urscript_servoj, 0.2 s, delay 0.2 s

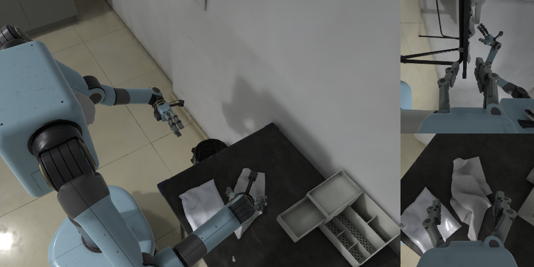R joints 4 45 97 -114 65 -35, 498 -392 77, 48 37 -80, 60 -80 0, 103. L joints 28 1 34 90 -90 150, 465 21 1, 0 -100 -2, 1 -2 100, 36. Torso joints 427. Camera 59 -737 1185, 33 48 -81, 84 -54 2
servoj([0.0740, 0.7774, 1.6957, -1.9962, 1.1407, -0.6148]) # right
rq_move(2) # right
servoj([0.4915, 0.0147, 0.5956, 1.5626, -1.5763, 2.6217]) # left
rq_move(166) # left
set_torso([0.427])

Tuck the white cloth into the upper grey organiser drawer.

servoj([0.2106, 0.5698, 1.5258, -2.2357, 1.2790, -0.7438]) # right
rq_move(100) # right
servoj([0.4920, 0.0146, 0.5947, 1.5625, -1.5764, 2.6213]) # left
